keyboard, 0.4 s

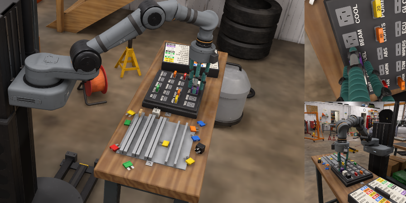R 278 863 1433, 0 100 -3, -96 -1 -28, 40. Base. Camera 927, 6 55 83, 99 -11 0

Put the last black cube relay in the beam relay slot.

> r29 s45 q22 j1 z5
